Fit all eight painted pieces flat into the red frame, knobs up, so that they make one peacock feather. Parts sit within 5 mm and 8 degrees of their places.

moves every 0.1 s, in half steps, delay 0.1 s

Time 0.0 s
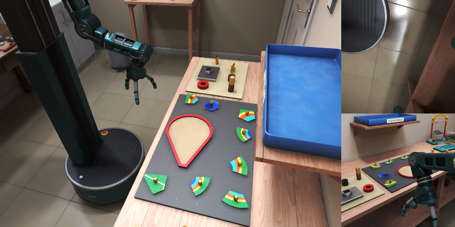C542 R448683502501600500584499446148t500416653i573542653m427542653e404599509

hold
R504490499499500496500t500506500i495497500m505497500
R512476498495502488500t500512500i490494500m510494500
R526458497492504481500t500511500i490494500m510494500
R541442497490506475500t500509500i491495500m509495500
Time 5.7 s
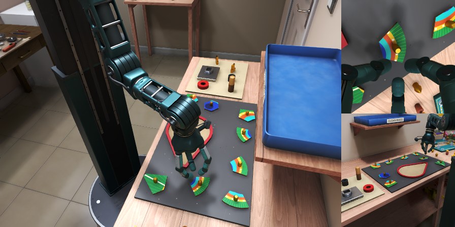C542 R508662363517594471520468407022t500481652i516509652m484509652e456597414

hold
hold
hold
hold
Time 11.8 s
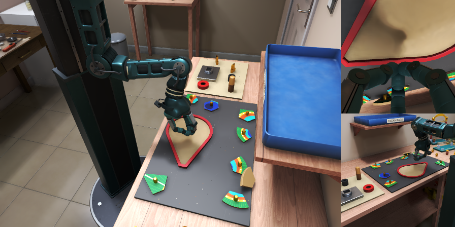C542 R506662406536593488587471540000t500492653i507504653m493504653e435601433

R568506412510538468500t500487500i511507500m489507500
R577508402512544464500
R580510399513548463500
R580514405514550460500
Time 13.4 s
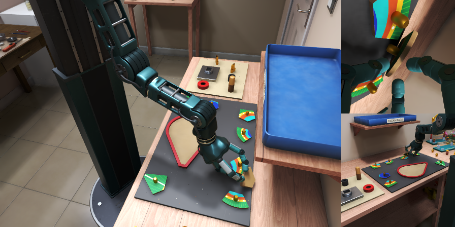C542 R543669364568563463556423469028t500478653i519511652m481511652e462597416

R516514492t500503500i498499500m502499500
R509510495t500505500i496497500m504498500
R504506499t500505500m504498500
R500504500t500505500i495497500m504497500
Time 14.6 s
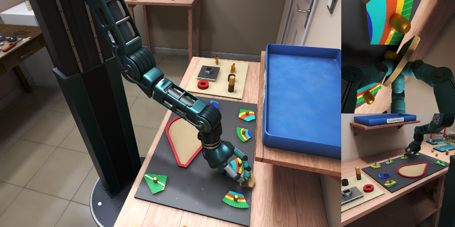C542 R546672363568564463556423469006t500486653i508505651m492505650e467595413

R490472503498498501500t500517491i488492492m511493493
R487462506495494504500i488492492m510493493
R482456507489488509500i488491492m510493493
R484454508483480517500i489491492m510492493
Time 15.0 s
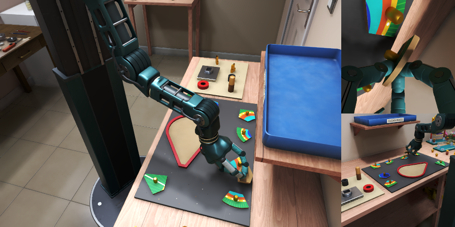C542 R543666364568564464558424473005t500485653i508505650m492504650e463596416

R482458510474470525500i489491492m510492493
R484464508467464533500i489491492m509492494
R482472507464462535500i489490492m509492494
R485476507463460534500i490490492m509491494
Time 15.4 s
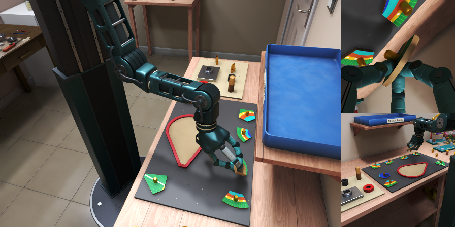C542 R540658366562570465575434501005t500485653i508504650m492504650e460598419

R482484510463460534500i490490493m509491494
R482490510464460535500i490489493m508491494
R482496510464462535500i490489493m508491494
R484498508466462534500t500518490i490489492m508490493
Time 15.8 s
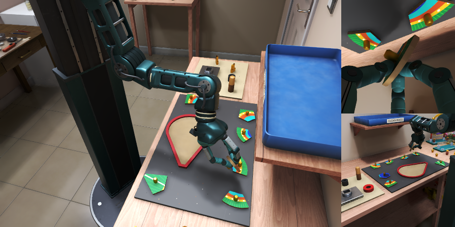C542 R536655367555575463582459539005t500485653i508504651m492504650e459599423

R482500510464460532500i491488492m508490494
R482500510463460534500i491488492m507490494
R482500510463460534500i491488492m507490494
R482500510464462535500i491488492m507490494
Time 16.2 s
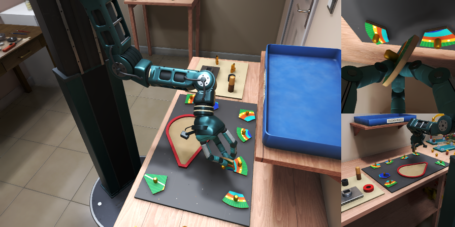C542 R532655369547577458573492568005t500485653i508504651m492504650e456599426

R482500510466462534500i492488492m507490494
R483500511466460534500i492488492m506490494
R482502510464460532500i492488493m506490495
R481502511463460534500i492488493m506490495
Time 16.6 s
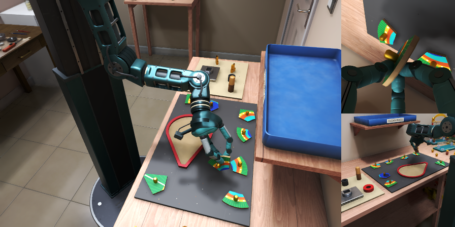C542 R528655371541577451549527583005t500485653i508504651m492504650e451600429

R481506511463460534500t500519490i493487493m505490495
R481512511464460535500i493487493m505489495
R482518510466460534500i493487493m505489495
R486520509464460532500i493487493m505489495
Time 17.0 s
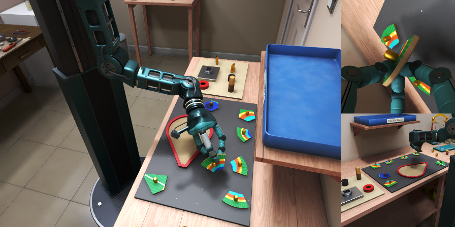C542 R524656373537573443514557581005t500486653i508504651m492505650e445601431

R488528507464460532500t500519489i493487493m504489495
R489534506466462534500i494487493m504489495
R491546505470466530500i494487493m504489495
R493552504475472523500i494487493m504489495
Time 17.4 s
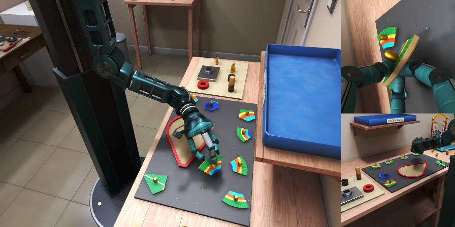C542 R521662374538567436478574564005t500486652i508505651m492505650e441601432

R496550501483480514500i494487494m503489496
R498538501489488509500i494487494m503489496
R500522500i494487494m503489496
R501508502i494487494m503489496
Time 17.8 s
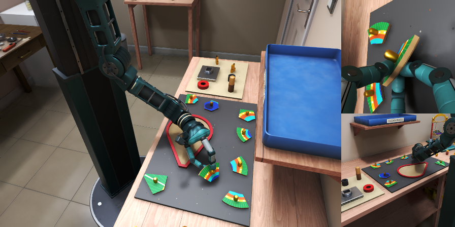C542 R521672375539563433463577551005t500486652i508505651m492505650e446601431

Ri494487494m503489496
Ri494487494m503489496
Rt500520489i494487494m503489496
R499504498i494487494m503489496
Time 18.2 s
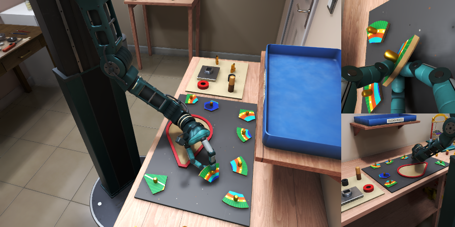C542 R521672375539563433463577551005t500486652i508505651m492505650e447601430

R500508497498502501500t500515492i495491496m503492497
R502508499t500505498i498497499m501497499
R501506502t500499500i501500500m499500500
R497504503t500499500m499501500
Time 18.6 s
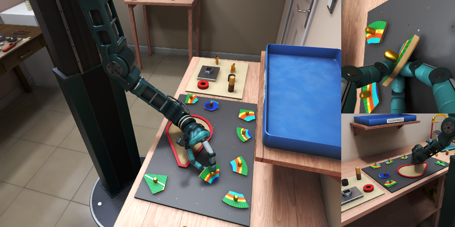C542 R521673374539563432463578551006t500485653i508505651m492505650e450601430

R494502505t500499499i502501500m498501500
R490502513t500499499i502501500m497501500
R485502520t500495499i507504500m493504500
R481500527i509505501m492504502
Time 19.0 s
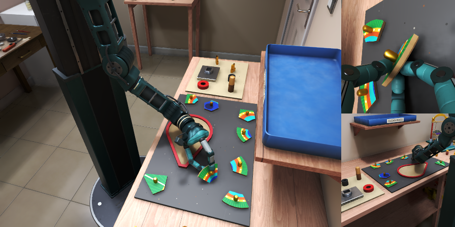C542 R519674376539563432463578551011t500482652i510506651m490506650e449601430

R477496529t500497500i507504501
R480490529i504502501
R485484523m498501501
R492488512t500501500
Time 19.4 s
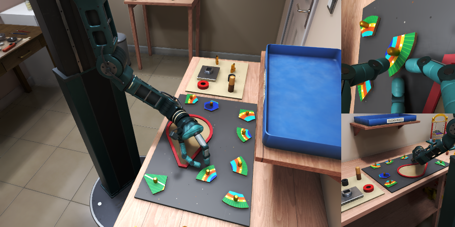C542 R515673382538563432463578551025t500478652i518510652m483510652e443601432

R497496503
hold
hold
hold
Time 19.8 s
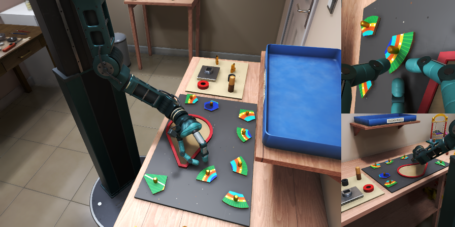C542 R514672383538563433463577551025t500479652i518510652m482510653e440601432

hold
R502492496509504498500t500501500i499500500m502499499
R502486490522512498500t500505498i494497498m507496497
R506480482536520496500t500501500i499500500m502499499
R506478476547526494500t500505498i494497497m507496497
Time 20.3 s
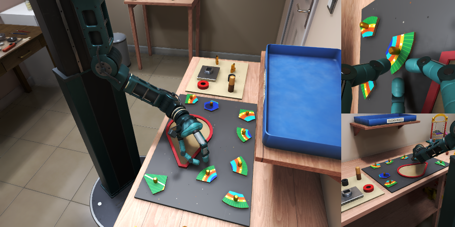C542 R515670382537567436466574558021t500481652i517510652m484509652e438601432

R509478474555530494500t500499501i502501501m497502501
R509484474557530494500t500501500i498499500m502499500
R511490473559530493500t500498501i503502502m496502502
R510494471559532493500
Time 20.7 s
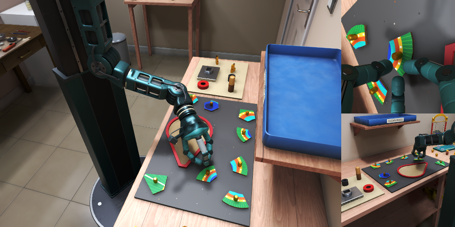C542 R516667377529586458483548586017t500482652i515509651m486508651e437601433

R508498472556530495500
R508502478550526495500t500499501
R506502485539520496500
R502502490527514498500
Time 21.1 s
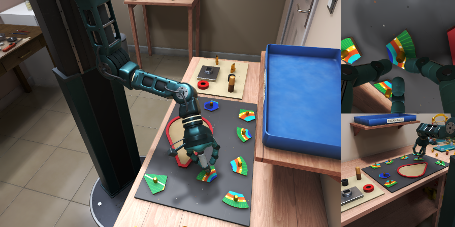C542 R518667373528595488504512599021t500481652i516510652m484509652e446601429

R501502494
hold
R500500500500500500500
hold
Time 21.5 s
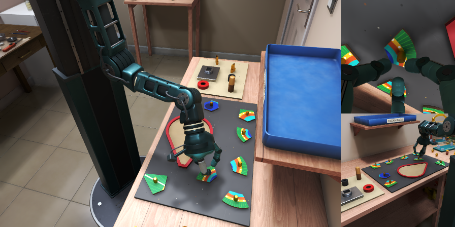C542 R518667371528596498510500600021t500481653i517510652m484509652e449600426

hold
R500516500
R498530501501500502500
R498532501
R500524500t500503500i498499501m502499501
